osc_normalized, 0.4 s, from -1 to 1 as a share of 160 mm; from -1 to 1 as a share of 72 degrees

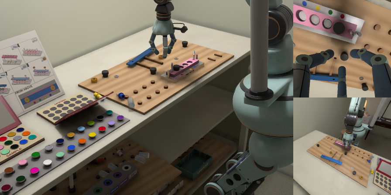R 411 55 118, 0 0 -100, 24 97 0, 40, tips 0 -28 147, 24 14 147, -24 14 147. Base. Camera -527 1275 779, 56 -66 -50, -77 -64 -1

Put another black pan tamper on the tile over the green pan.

[0.213, 0.102, -0.167, -0.002, -0.001, 0.012, 0.44, 0.000, 0.000, 0.000, 0.000, 0.000, 0.000, 0.000, 0.000, 0.000, 0.000, 0.000, 0.000]
